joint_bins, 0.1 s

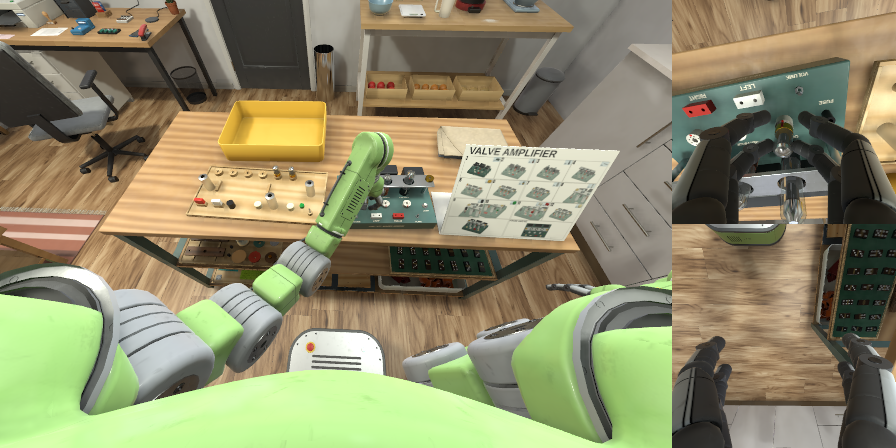R joints 71 -13 74 55 112 157 39, 217 -594 868, 0 0 -100, 100 3 0, 126, tips 18 -74 147, 18 74 147, -18 74 147, -18 -74 147. L joints -31 25 24 73 118 146 51, 552 -75 878, 17 -4 -98, 18 98 -1, 30, tips 19 23 147, 18 -23 147, -18 -19 145, -18 18 144. Torso joints 645. Base. Camera 101 0 1476, 52 2 -86, 4 -100 0

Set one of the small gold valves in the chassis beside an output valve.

128 128 128 128 128 128 128 255 128 128 128 128 128 128 128 128 128 128 128 128 128 128 128 128 128 128 128 60 128 128 128 128 128 128 128 127 128 128 129 129 128 128 128 128
